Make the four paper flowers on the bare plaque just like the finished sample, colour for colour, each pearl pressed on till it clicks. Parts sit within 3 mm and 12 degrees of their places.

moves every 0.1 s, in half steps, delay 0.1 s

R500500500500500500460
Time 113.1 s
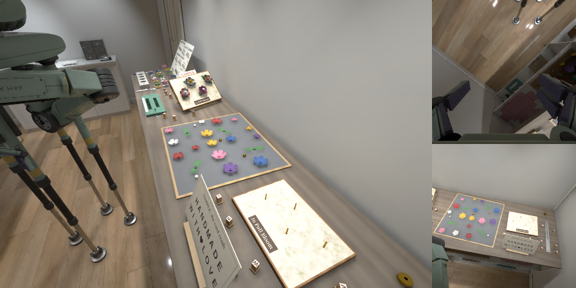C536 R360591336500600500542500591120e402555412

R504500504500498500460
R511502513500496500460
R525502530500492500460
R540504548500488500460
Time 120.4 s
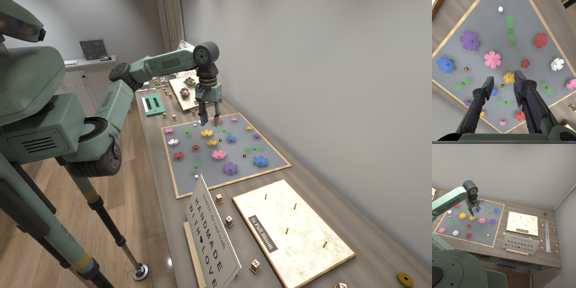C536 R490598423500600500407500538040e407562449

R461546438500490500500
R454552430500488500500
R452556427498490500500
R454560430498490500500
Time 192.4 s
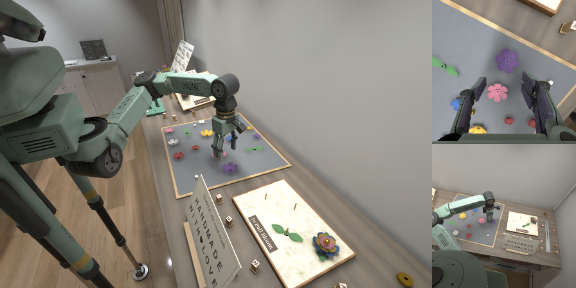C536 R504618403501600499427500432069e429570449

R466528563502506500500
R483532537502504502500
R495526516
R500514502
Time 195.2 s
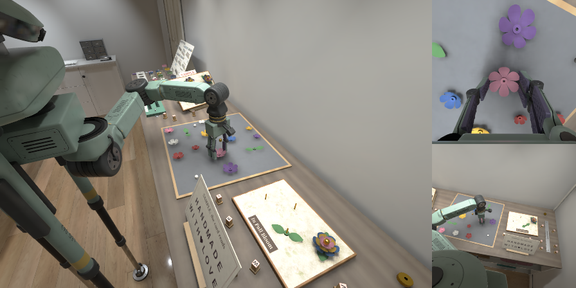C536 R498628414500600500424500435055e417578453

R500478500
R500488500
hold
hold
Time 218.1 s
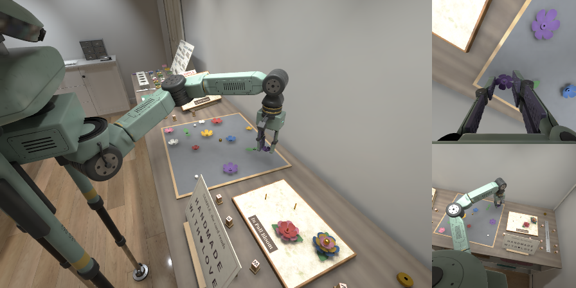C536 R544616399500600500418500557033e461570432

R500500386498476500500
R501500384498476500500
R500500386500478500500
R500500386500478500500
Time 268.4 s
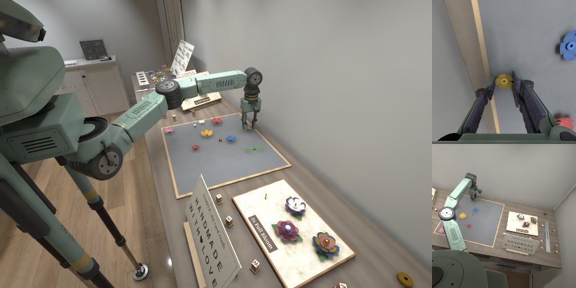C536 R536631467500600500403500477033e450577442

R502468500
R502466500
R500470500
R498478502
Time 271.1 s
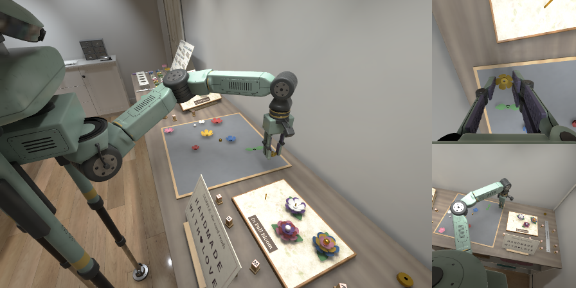C536 R548616392500600500402500478033e464564427

R519500383
R518500387
R518500387
R518500391
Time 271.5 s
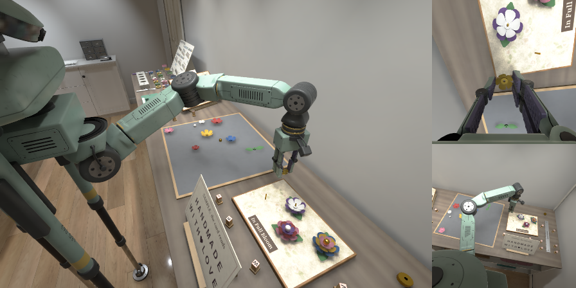C536 R552616369499600501402500479033e474563416

R515502401
R511508419498502498500
R510512437
R508516459
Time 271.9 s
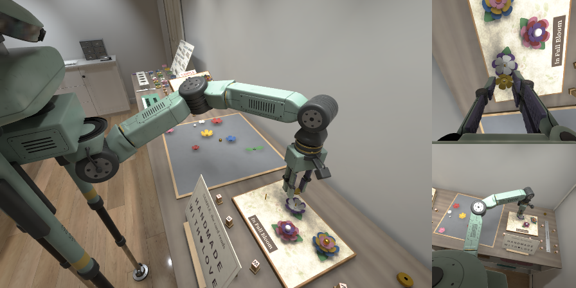C536 R555617349500600500402500479033e482564404

R504516480
R500510496
hold
R500500498
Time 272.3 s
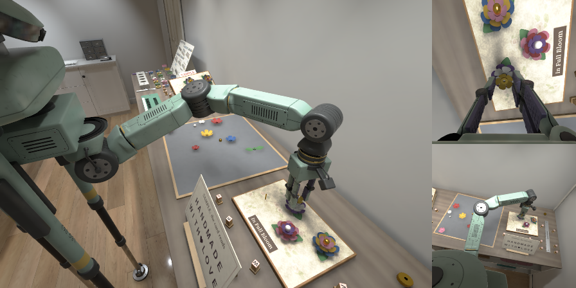C536 R555619346500600500402500479033e484565400

hold
hold
R500508500
R500514500
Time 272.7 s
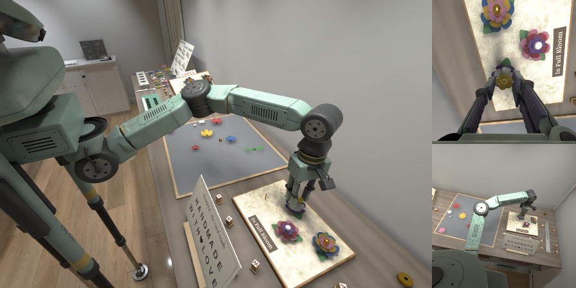C536 R556620345500600500402500479033e484565400

R500514500
R500510500
R500508500
R500508500
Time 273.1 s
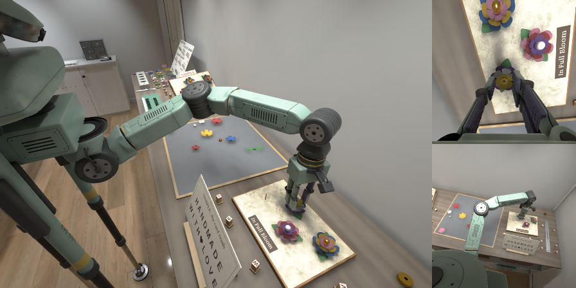C536 R556622345500600500402500479033e484566401

R500508500
R500508500
R500506500
hold
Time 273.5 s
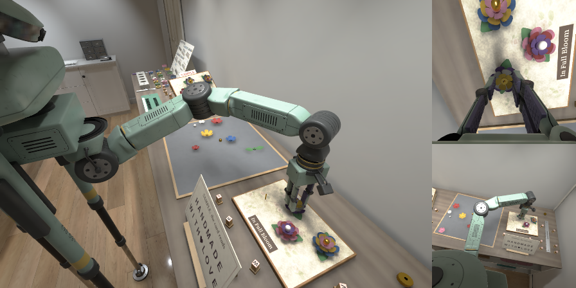C536 R556624345500600500402500480033e484567401

hold
hold
R500500500500498500509
hold
R500500500500500500500
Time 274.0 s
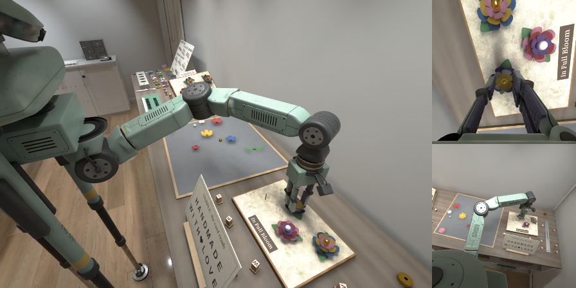C536 R556624345500600500402500479033e484567401

hold
hold
hold
R500488500
R497476506500500500488
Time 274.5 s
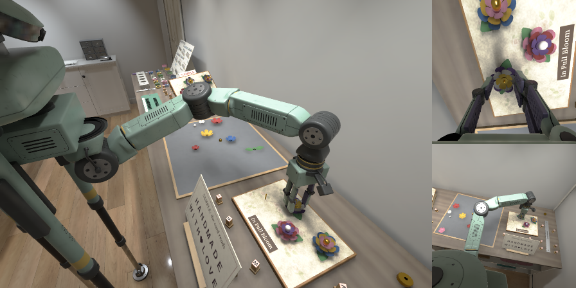C536 R556624345500600500402500479042e484567401

R488464523500504500500
R474464544500510500500
R459472573500520500500
R447486592500526500500
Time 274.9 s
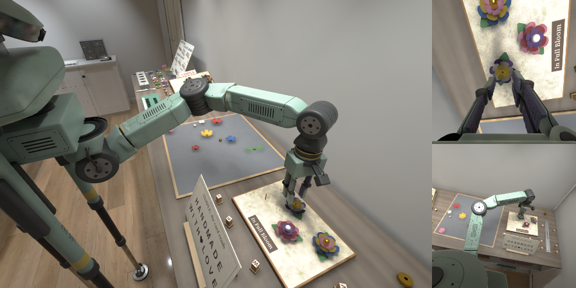C536 R553618349500600500402500482030e482564405

R443496601500530502500
R440500603500532502500e428494584
R438504607500534502500
R438502607500534500500
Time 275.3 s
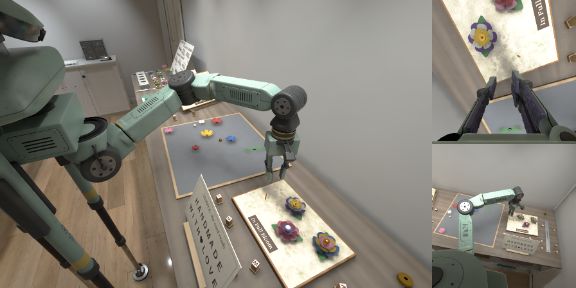C536 R542616369501600500400501502030e469563422

R440502605500532502500
R440502605502532502500
R440502603502532502500
R440502607500534502500
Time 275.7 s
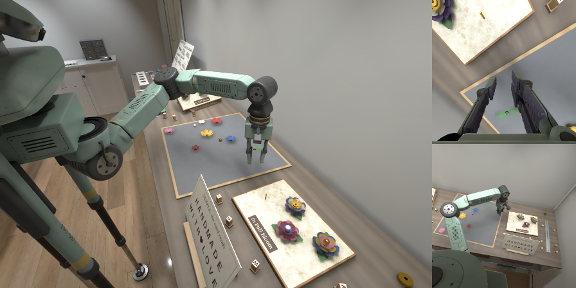C536 R530617390501600500403501525030e452564437

R443502601500532502500
R440504603500532500500
R441502601500532500500
R440502605502532502500
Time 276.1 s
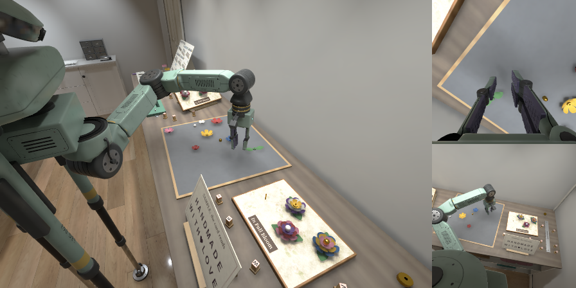C536 R517617412501600500412501547030e434568447

R440504605502532502500
R445508597500530500500
R452518586500528500500
R462528567502524502500
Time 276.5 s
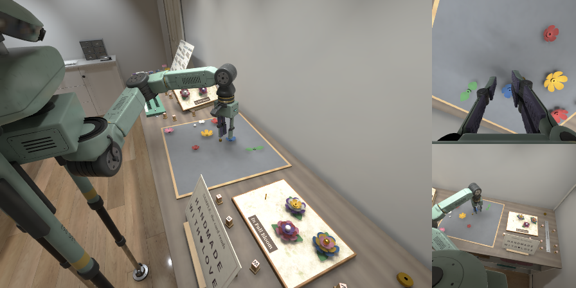C536 R505618433501600499424501565030e418573452

R478532538502516502500
R491528515
R498516504500502500500
R500506500
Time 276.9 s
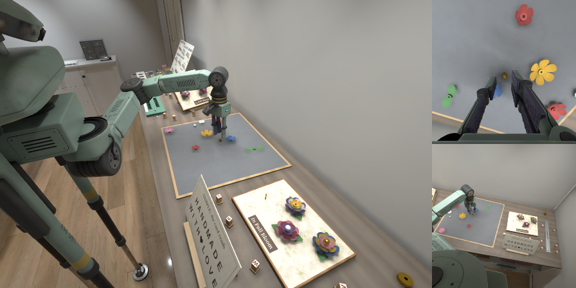C536 R500624442500600500433500574030e411578453

hold
hold
R500510500
R500520500
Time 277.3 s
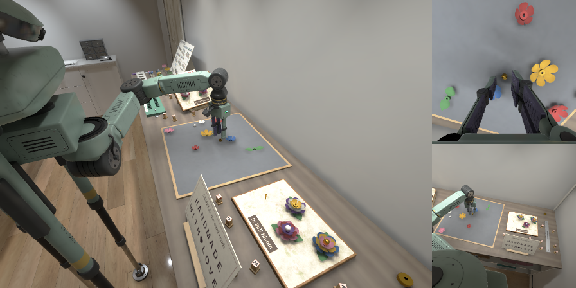C536 R500624442500600500433500574030e411578453

R500528500
R500528500
R500522502
R500514502
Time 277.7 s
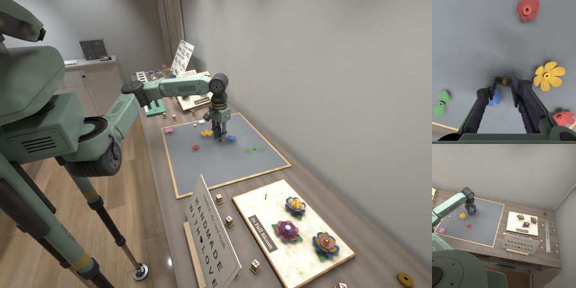C536 R500630442500600500433500574030e411580454

R500506500
hold
hold
R500500500500500500470
hold
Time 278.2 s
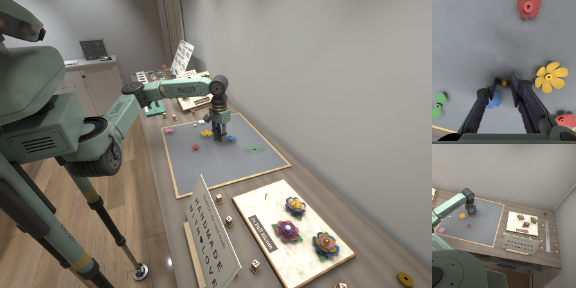C536 R500631442500600500433500574030e411581454

hold
hold
hold
hold
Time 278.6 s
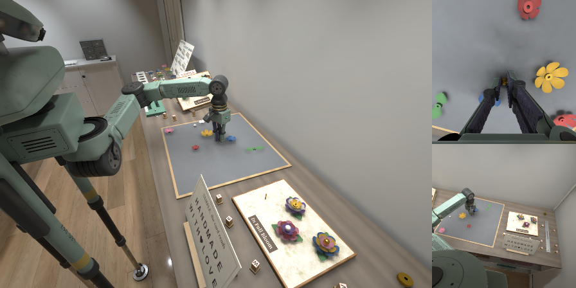C536 R500631442500600500433500574012e411581454

hold
hold
R500494500
R500484500
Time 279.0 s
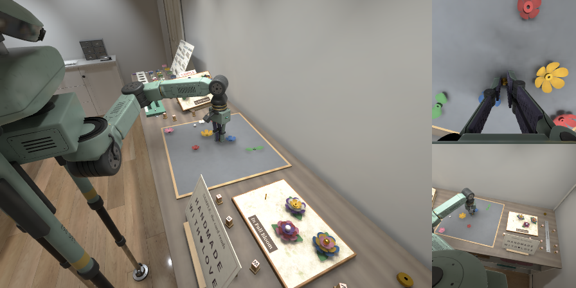C536 R500631442500600500433500574011e411581454

R500474500
R500468500
R500468500
R500472500
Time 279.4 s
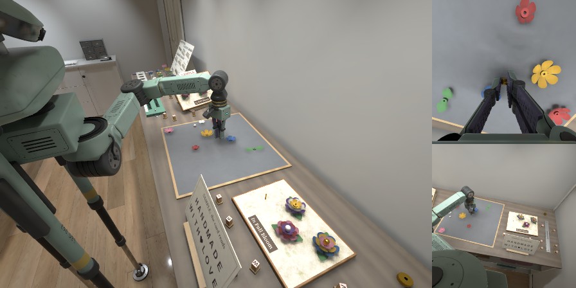C536 R500626442500600500433500574011e411579454

R500482500
hold
R500498500
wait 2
R505498490
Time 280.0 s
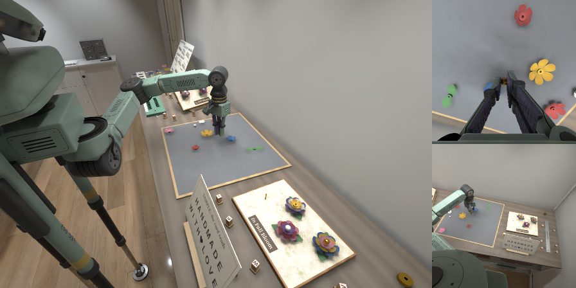C536 R500623442500600500433500574011e411577453

R512492479
R524484458
R536478439
R548476418
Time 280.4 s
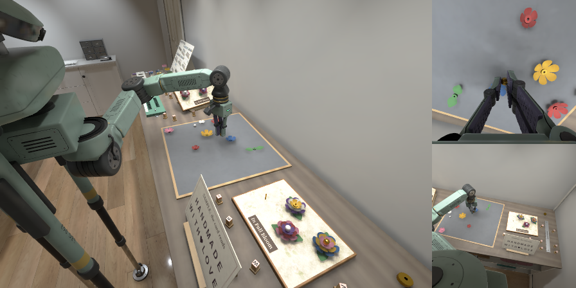C536 R502621438500600500433500574011e414576453

R553478408
R557482401
R557488401
R559494399
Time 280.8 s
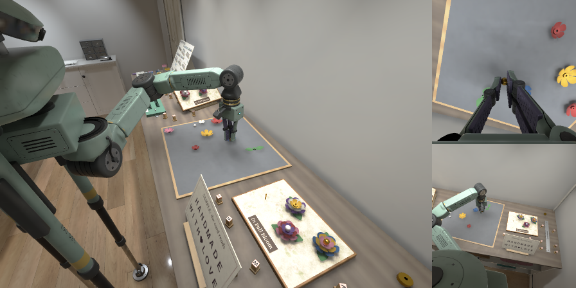C536 R512617420500600500433500574011e428571449

R557500399
R557502399
R557500399
R559500399
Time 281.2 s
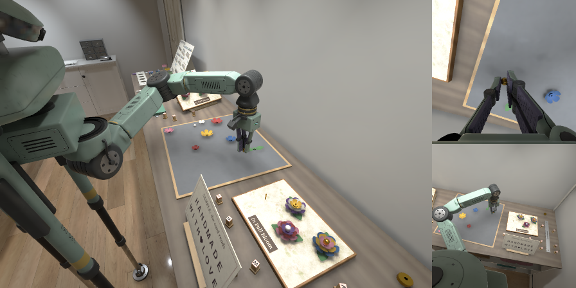C536 R524616400499600500433500574011e446569442

R557500401
R557500403
R557500399
R557500401
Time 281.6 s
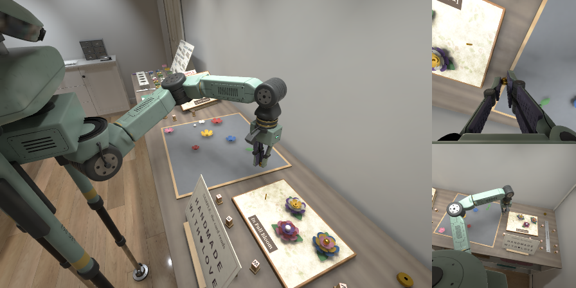C536 R536616379499600500433500574011e463568430

R557500401
R555502405
R552504410
R543508426
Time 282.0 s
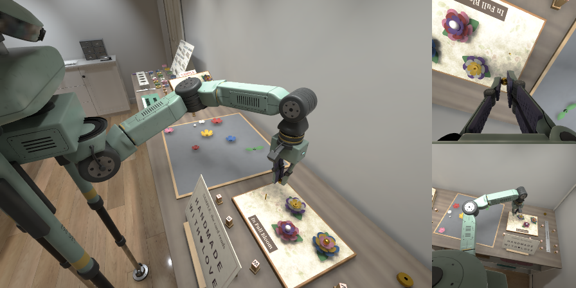C536 R548616358499600500433500574011e478568413

R533512445
R521514468
R512516483
hold
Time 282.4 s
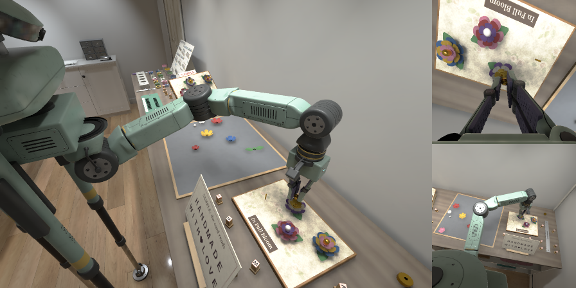C536 R555618346500600500433500574011e485569402

hold
hold
R500500500
hold
R500504500
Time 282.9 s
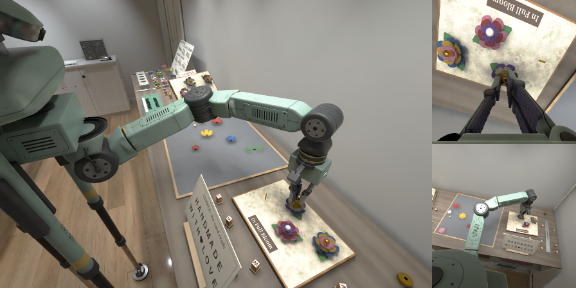C536 R556619345500600500433500574011e485570401

R500510500
R498514500
R500512500
R500510500
